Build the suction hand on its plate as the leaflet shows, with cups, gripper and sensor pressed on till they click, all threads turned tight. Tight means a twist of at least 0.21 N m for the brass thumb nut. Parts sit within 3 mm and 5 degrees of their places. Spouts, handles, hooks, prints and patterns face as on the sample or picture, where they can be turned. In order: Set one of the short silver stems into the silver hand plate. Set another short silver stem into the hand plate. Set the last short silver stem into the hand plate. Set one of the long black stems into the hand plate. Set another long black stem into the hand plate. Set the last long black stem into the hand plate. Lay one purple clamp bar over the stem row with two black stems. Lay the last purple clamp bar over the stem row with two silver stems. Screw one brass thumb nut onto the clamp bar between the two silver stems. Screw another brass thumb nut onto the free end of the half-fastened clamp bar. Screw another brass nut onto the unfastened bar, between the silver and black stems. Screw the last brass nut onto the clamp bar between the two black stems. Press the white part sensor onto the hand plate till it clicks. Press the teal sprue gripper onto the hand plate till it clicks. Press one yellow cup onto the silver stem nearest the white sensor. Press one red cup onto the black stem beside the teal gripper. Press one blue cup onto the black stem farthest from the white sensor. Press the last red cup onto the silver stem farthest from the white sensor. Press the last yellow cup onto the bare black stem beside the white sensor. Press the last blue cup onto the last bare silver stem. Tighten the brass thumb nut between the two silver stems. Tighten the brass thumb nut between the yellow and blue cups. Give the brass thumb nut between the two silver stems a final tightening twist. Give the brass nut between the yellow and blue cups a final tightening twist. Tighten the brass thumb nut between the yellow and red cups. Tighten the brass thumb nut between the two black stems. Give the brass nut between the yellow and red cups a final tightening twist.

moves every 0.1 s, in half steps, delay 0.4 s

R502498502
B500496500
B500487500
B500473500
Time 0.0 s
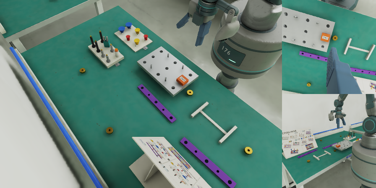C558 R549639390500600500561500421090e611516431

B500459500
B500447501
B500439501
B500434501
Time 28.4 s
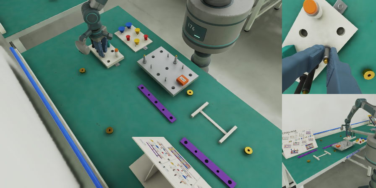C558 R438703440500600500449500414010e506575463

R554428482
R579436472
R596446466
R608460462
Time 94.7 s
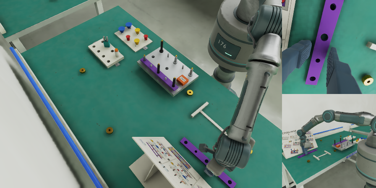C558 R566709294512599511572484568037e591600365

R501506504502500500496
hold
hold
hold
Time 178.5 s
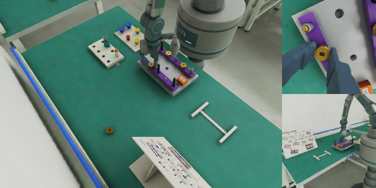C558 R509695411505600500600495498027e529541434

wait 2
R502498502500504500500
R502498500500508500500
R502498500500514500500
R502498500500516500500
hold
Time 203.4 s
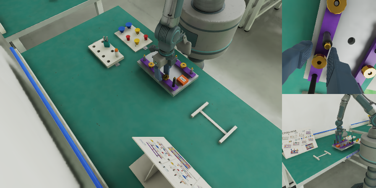C558 R523695396505600504577494563034e541542423

R456498547
R475498510
R513498466
R540498444
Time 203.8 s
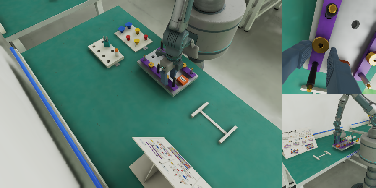C558 R528695392504600504577494564036e544542421

R545498459
R528498496
R490498540
R458496561
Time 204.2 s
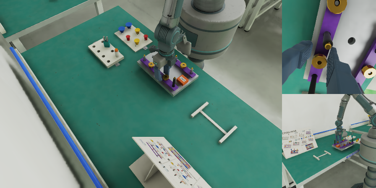C558 R523695396505600504577494563034e540542423

R456498547
R475498510
R513498466
R540498444
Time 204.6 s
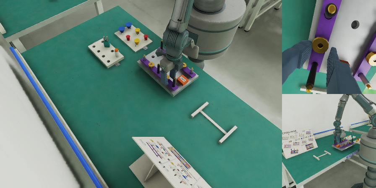C558 R528695392504600504577494564036e544542421

R544498457
R527498494
R490498540
R458496561
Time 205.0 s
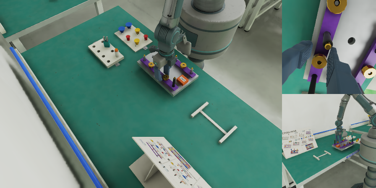C558 R523695396505600504577493563034e540542422

R454496547
R473498512
R501498480
R518498469
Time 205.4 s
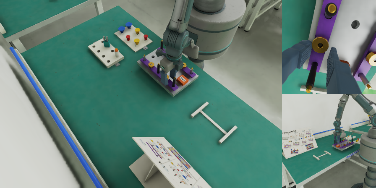C558 R528695392504600504577494564036e544542421

R519498477
R511498490
hold
hold
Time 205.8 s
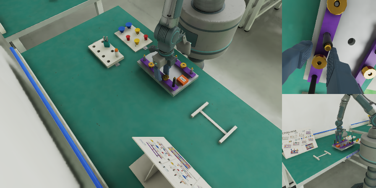C558 R522695396505600504577493563034e540542423

R500498500
R499498496
R510496482
R522496472
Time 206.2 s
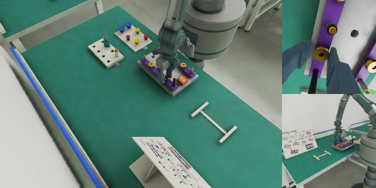C558 R525695393505600504577494563034e542543421

R525496480
R519498505
R490498542
R460498560
R454498545
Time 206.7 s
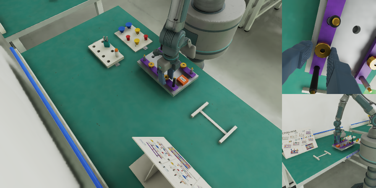C558 R527695391505600504577494563034e543543420

R473498512
R508498471
R535498452
R539498466
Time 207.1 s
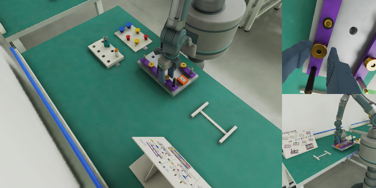C558 R525695395504600504577494564035e542542422

R526498496
R496498531
R474496544
R468498533
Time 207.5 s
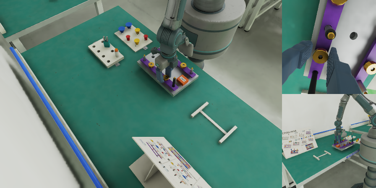C558 R525695393505600504577494563034e542543421

R479498507
R504498475
R526498460
R534498473
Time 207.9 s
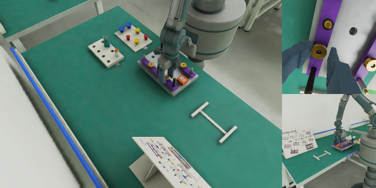C558 R526695395504600504577494564036e542542422

R524498500
R496498531
R472496545
R466496533
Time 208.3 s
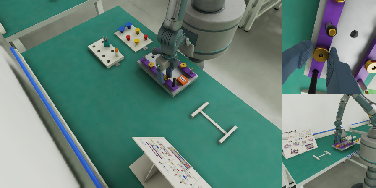C558 R525695392505600504577494563034e542543421

R477496509
R496498484
R511500478
R514500482
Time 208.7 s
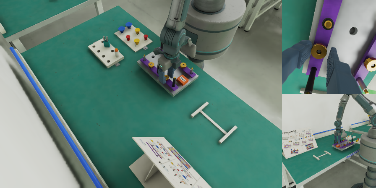C558 R526696395504600504577494564036e542542422

R509498493
R504498499
R502498502498500500488
hold
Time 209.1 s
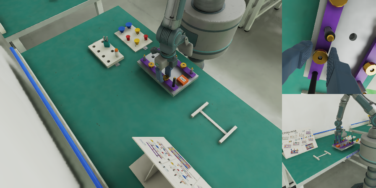C558 R524695394505600504577494563034e541543422

hold
hold
hold
R501496504
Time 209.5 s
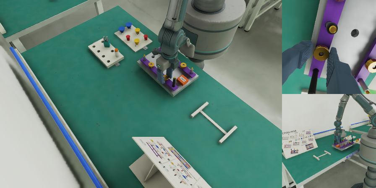C558 R525696393505600504577494563034e542543421

R500496502500502500490
R500496502500506500500
R502496502500510500500
R500496502500510500500
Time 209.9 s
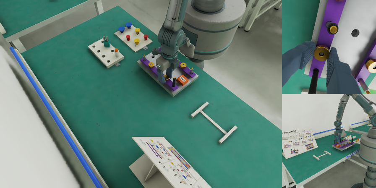C558 R525696393505600504577494563029e542543421

hold
hold
R500496502500504500500
R500496502500508500500
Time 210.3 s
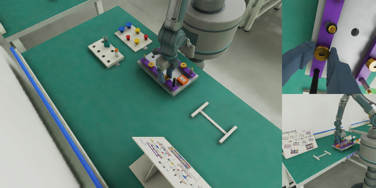C558 R525696393505600504579494561029e542543421

R502496502500510500500
R502496502500510500500
R500496502500508500500
hold
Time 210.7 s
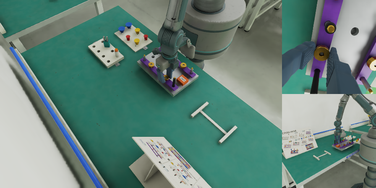C558 R525696393505600503580494559029e542543421

hold
R501496504500502500510
R501496504500502500507
R503496504
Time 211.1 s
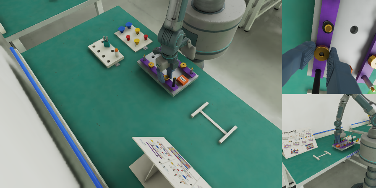C558 R525696393505600503583494555029e542543421

hold
hold
R501498504
R503498504
R503498504
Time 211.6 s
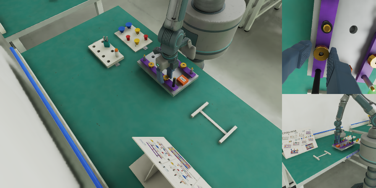C558 R525695393505600503584494555036e542543421

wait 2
R501488504
R501474504
R499452504
R495438507
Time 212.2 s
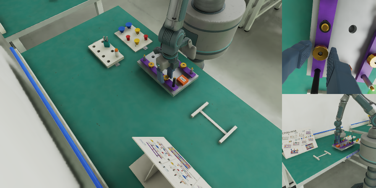C558 R526695393505600503584494554036e542543421

R480430517498502502500
R466432529498502502497
R444444545
R430458557500502500500
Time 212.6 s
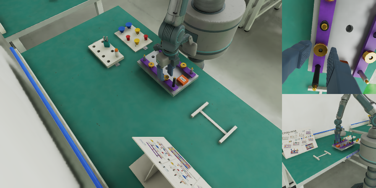C558 R526689393505600503584494555036e544540424

R417474567500504502500
R411486570
R410498572501502504500
R410506572
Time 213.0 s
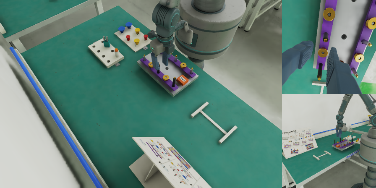C558 R517677400504600502584495554033e546531435

R411514572499502504500
R411518570
R413522569501502504500
R411526568501502504500
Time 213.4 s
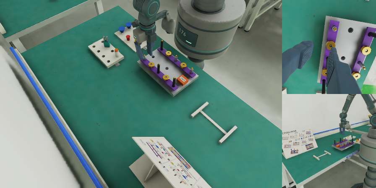C558 R500675414504600501585496552033e538530444

R413530567501504504500
R417532565
R430530557501502504500
R442528547501502504500
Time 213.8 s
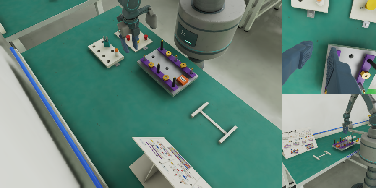C558 R482679427502600500586498551033e527533451

R460522532
R476516518
R491506507500500502500
hold
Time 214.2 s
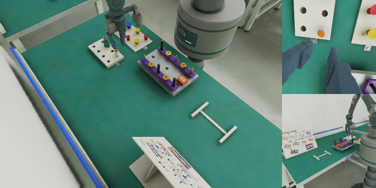C558 R466685440501600500587499550033e516540457

hold
R504498499
hold
hold
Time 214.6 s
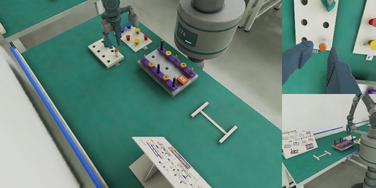C558 R462688443501600500587500549033e511544459

hold
R506498497
R505498495
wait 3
R502506500
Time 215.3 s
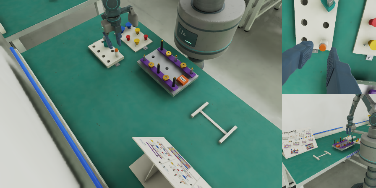C558 R462688443500600500587500549033e511544459

R502516500
R502534500
R502546498
R502550498
R500544498
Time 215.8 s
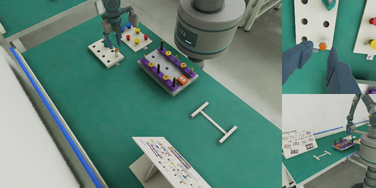C558 R462689443500600500587500549033e511544459

R500532500
R500520500
R500508498
hold
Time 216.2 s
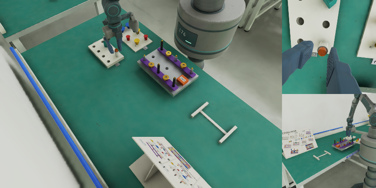C558 R462698443500600500587500549033e506550457

hold
R502496500500500500467
hold
hold
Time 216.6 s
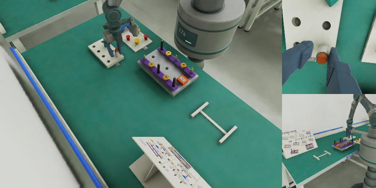C558 R461703442500600500587500549033e503554456

R504498501
hold
hold
R502498500
hold
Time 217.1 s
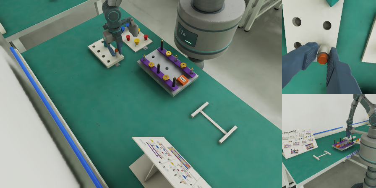C558 R461703442500600500587500549021e503554456

hold
R502488500
R504474499
R506456499500502502500
R514444498500506502500
R533438493500512500500
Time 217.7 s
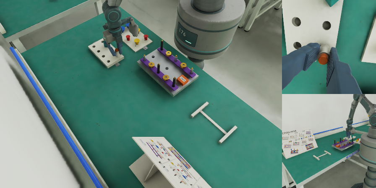C558 R461703442501600500587500549020e503554456

R557440488500520498500
R584448482500526498500
R602458479500528500500
R612468477500528500500
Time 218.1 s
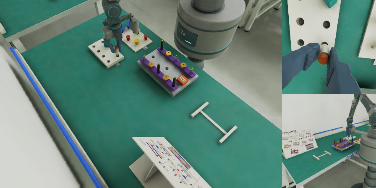C558 R462696442500600500588500548020e507548457

R614474477500528498500
R614482477500528498500
R610488478498528498500
R596494480498526498500
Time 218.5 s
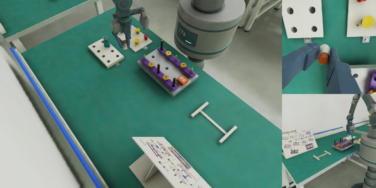C558 R477686439499600500595500533020e520537456

R577498485500524498500
R551502488500518498500
R531504493500512498500
hold
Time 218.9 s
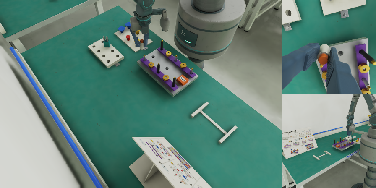C558 R499682434499600500599501513020e532530453

hold
hold
hold
R502498500
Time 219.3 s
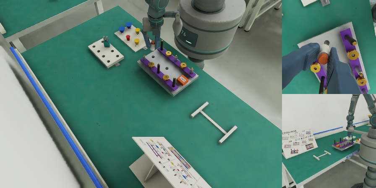C558 R511682431500600500600500500020e537528450

R502504500
R502512500
R502526500
R502540500
R502542500
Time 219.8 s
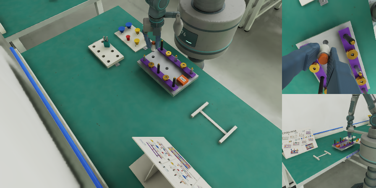C558 R511683431500600500600500499021e537528450

R502534502
R502522502
R502514502498502502500
R502508502
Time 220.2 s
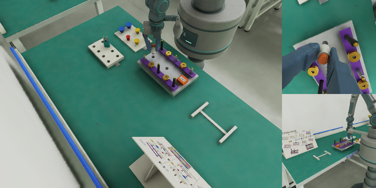C558 R511688431500600500600500499021e533532447

hold
hold
hold
R500498500
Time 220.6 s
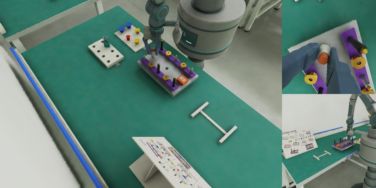C558 R511694431500600500600500499021e528536443

R500500500
R502506502
R502512502
R502516502
R502518500
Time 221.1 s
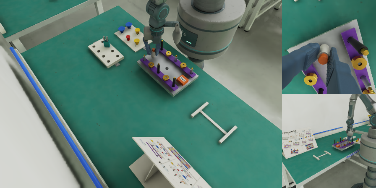C558 R511694431500600500600500498021e528537443

hold
hold
R504512501
R504506501500498500500
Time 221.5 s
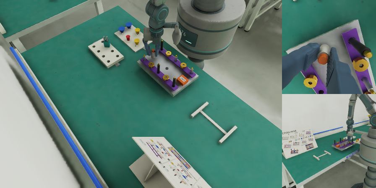C558 R511696431500600500600500498021e527538442

R504500501
R504494501
hold
hold
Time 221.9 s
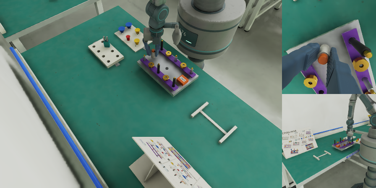C558 R511696431500600500600500498020e527538442

hold
R504496501500500500511
R506498501
hold
R506498499
hold
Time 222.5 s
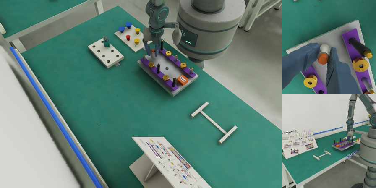C558 R511696431500600500600500499020e527538442

hold
hold
hold
hold
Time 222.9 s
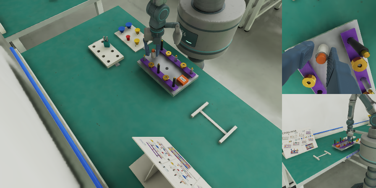C558 R512696431500600500600500499032e527538442

R498498502
hold
hold
R502498502
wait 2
R502486502
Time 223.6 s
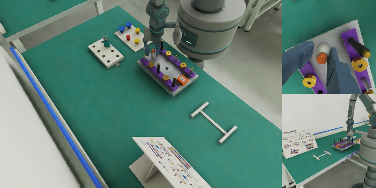C558 R511696431500600500600500499032e527538442

R502472502
R502452502
R500440502
R491438505
R477446511500502500513
R451458523
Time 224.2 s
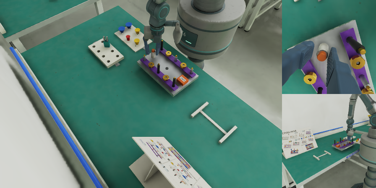C558 R512692431500600500600500499032e529536444

R426468533500502500500
R407478544502502500500
R398486547502504500500
R394496550
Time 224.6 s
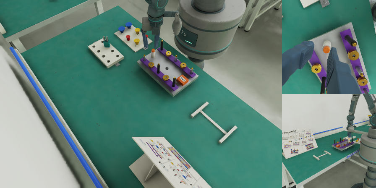C558 R509681433500600500600500498032e537528451

R392502550500502502500
R392504550500502502500
R392506550
R394512548502504502500
